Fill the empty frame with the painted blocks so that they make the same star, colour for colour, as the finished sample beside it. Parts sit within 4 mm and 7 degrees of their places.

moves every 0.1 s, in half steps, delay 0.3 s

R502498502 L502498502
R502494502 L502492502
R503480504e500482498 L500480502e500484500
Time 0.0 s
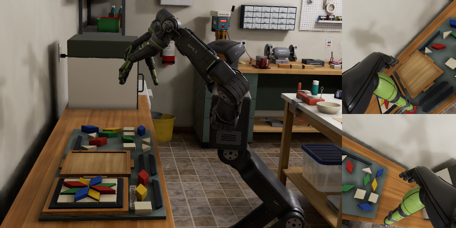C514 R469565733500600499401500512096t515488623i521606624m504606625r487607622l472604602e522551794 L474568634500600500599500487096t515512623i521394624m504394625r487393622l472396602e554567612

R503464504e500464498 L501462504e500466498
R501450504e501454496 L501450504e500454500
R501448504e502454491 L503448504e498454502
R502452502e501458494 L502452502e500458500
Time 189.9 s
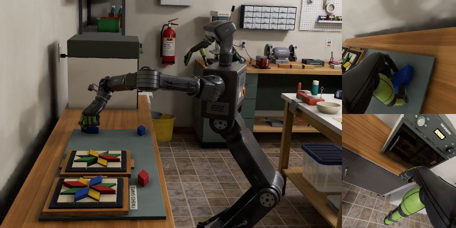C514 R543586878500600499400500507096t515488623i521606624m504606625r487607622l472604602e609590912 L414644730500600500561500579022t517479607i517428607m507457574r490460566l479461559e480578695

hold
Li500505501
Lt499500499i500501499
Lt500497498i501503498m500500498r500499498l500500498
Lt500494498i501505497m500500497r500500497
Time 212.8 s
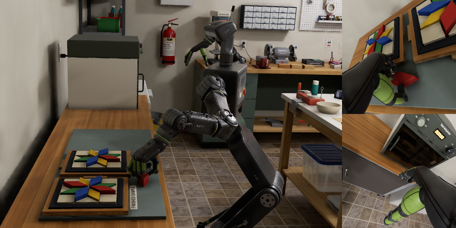C514 R543586877500600500400500507096t515488623i521606624m504606625r487607622l472604602e608590912 L481643595500600500590500544018t517476607i517430608m507456574r490460566l478461559e554612656

Lm500500497r500500497l500500498
L498494502m500500497r500500497l500500498
L498490502t500494499m500500497r500500497l500500498e494502499
L497476505500498500500e491498498
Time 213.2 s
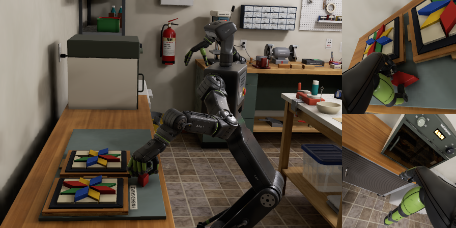C514 R543586877500600500400500507096t515488623i521606624m504606625r487607622l472604602e608590912 L481644595500600500590500544018t517476606i517431607m507456570r490460563l479460556e554612656

L491460508500494500500m500500497r500499497l500499498
L474446522500484500500
L451442539500470498500m500500497l500499498
L429454553498456498500m500499498r499499499
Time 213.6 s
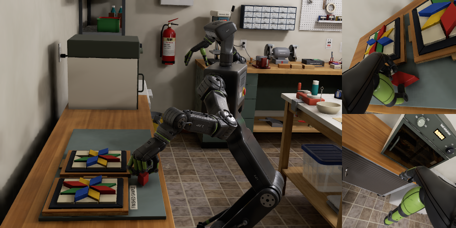C514 R543586877500600500400500507096t515488623i521606624m504606625r487607622l472604602e609590912 L481642595500600500590500544018t517476607i517431607m507456567r490460559l479460554e553612656

L417476564500446500500
L413490565500442502500
L415496563500440502500r500499499e431474500
L415498563500438500500
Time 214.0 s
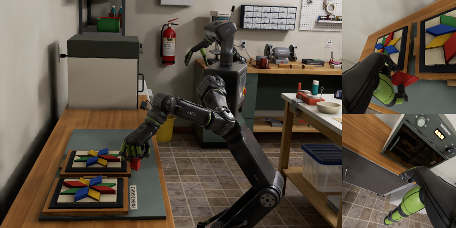C514 R543586877500600500400500507096t515488623i521606624m504606625r487607622l472604602e609590912 L471631602501600500579500562018t517476607i517431607m507456563r490459557l478459552e550608655

L415496564500438500500
L415496564498438500500
L415498564498442502500
L417500564500452502500
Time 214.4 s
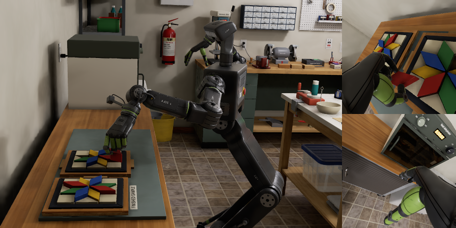C514 R543586877500600500400500507096t515488623i521606624m504606625r487607622l472604602e609590912 L453630615500600501545499589018t517476607i517431607m507455563r490458556l478459551e536601655

L426502558500462500500
L446504544500474500500
L465506528500486502500
L486504513
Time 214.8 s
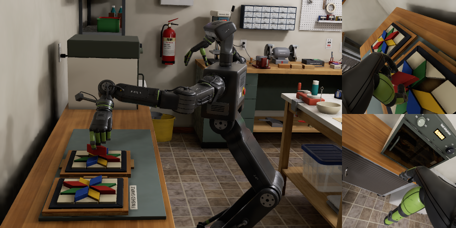C514 R543586877500600500400500507096t515488623i521606624m504606625r487607622l472604602e609590912 L435631629500600500505500600018t517476607i517431607m507455563r490457556l478459551e512590662

L497500505
hold
hold
hold
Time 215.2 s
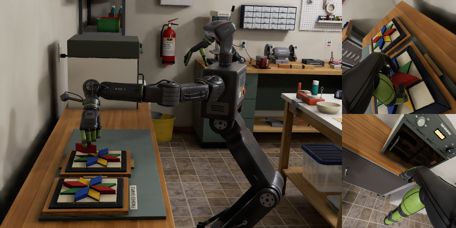C514 R543586877500600500400500507096t515488623i521606624m504606625r487607622l472604602e609590912 L426632635500600500491500600018t517476607i517431607m507455563r490457556l478459551e501587669

hold
L504496499
hold
hold
hold
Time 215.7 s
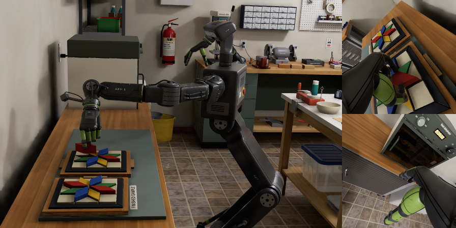C514 R543586877500600500400500507096t515488623i521606624m504606625r487607622l472604602e609590912 L426632635500600500492500600018t517476607i517431607m507455563r490457556l478459551e501587669

L502500502500498500500
L502502502502498500500
L502506502
L500508502
L502512502
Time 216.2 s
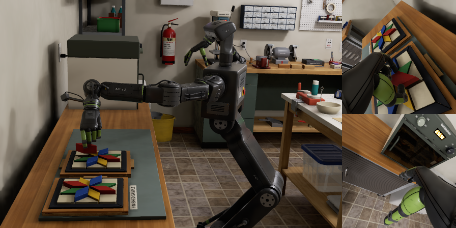C514 R543586877500600500400500507096t515488623i521606624m504606625r487607622l472604602e609590912 L426632635500600500491500600018t517476607i517431607m507455563r490457556l478459551e501587669

L502514502
L502516502
L500516502
L500516502
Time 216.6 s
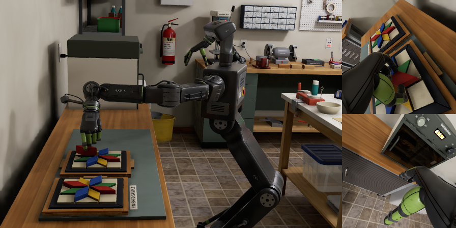C514 R543586877500600500400500507096t515488623i521606624m504606625r487607622l472604602e609590912 L426634635500600501491499600018t517476607i517431607m507455563r490457556l478459551e501588669

L502516502
L502512502
L502506502
L500502502
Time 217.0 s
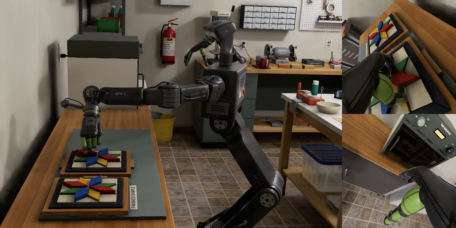C514 R543586877500600500400500507096t515488623i521606624m504606625r487607622l472604602e609590912 L426639635500600501491499600018t517476607i517431607m507455563r490457556l478459551e501589669

Lt501494498
hold
hold
hold
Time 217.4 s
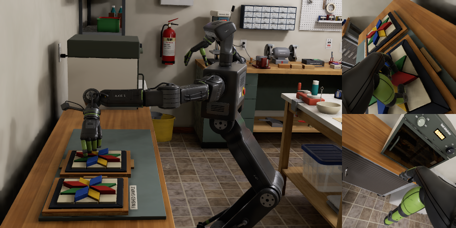C514 R543586877500600500400500507096t515488623i521606624m504606625r487607622l472604602e609590912 L426641635500600501491499600018t517476607i517431607m507455563r490457556l478459551e501590669

Lt501495499i500504499
Lt500498500i500502500
Lt500501500i500499500
Lt500504501i500497500
Lt500503500
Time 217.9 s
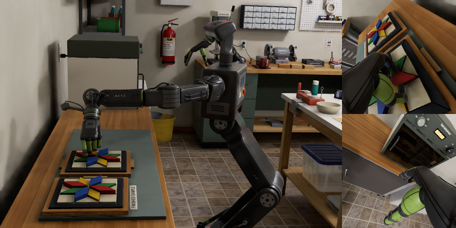C514 R543586877500600500400500507096t515488623i521606624m504606625r487607622l472604602e609590912 L426641635500600501491499600018t517476606i517431607m507455563r490457556l478459551e501590669

hold
L502494500i500499500
L502478500i500499500
L505456503m500501503r500501502l500501502
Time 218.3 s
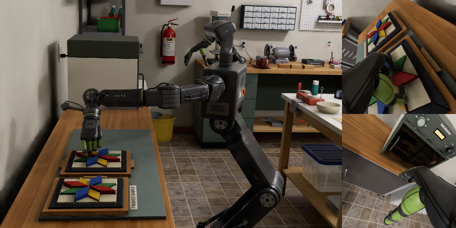C514 R543586877500600500400500507096t515488623i521606624m504606625r487607622l472604602e609590912 L426641635500600501491499600022t517478607i517429607m507455563r490457556l478459551e501590669

L513432512500508500500t499500500m500501506r500501504l501503503
L525414521500518500500m500500506r500503505l501502505
L546414535500528500500m500500506r500501506
L565424550498534500500m500500505l500501503
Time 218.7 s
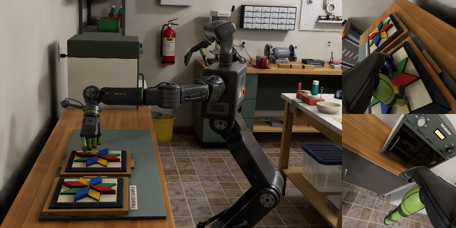C514 R543586877500600500400500507096t515488623i521606624m504606625r487607622l472604602e609590912 L426638635500600501491499600023t517479607i517427607m507455563r490458556l478459551e501589669

L578438561498538500500m500501504r500499503l500500502
L583450567500540498500r500500502l500500502
L578460563500534498500r500500502
L567468556502526498500l500500501e540526488
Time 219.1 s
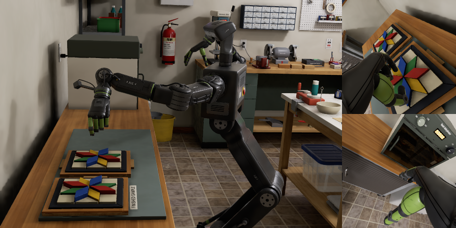C514 R543586877500600500400500507096t515488623i521606624m504606625r487607622l472604602e609590912 L435620642500600501510499599023t517479607i517427607m507456572r490460563l479461557e513589662

L548476543502518498500e525514493
Re502502500 L530484528502510498500e521496494
L515492515e513488495
L505500505502502498500
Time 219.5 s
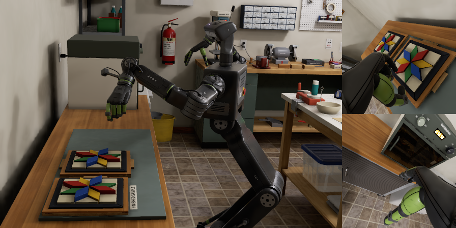C514 R543586877500600500400500507096t515488623i521606624m504606625r487607622l472604602e608590912 L452611655499600499534501594022t517479607i517427607m507457574r490460566l478461559e526595657

hold
hold
L498498502
hold
